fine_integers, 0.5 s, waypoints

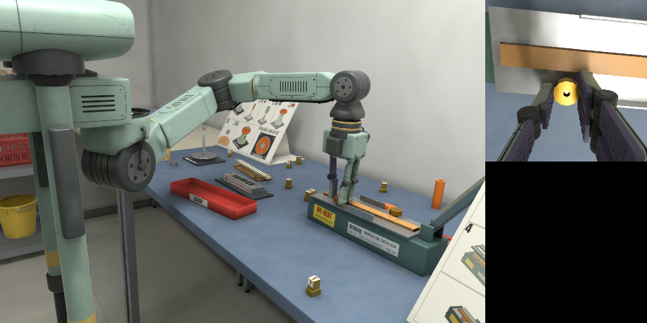R 671 -205 951, 0 0 -100, 8 -100 0, 24. Base. Camera 17 -745 1246, 55 79 -27, 82 -56 2
67087,-20549,95077,-31361,-1226,-30,2416,0,0,0

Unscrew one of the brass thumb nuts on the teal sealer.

67092,-20552,95074,-25542,-18256,-3,1449,-5,8,0
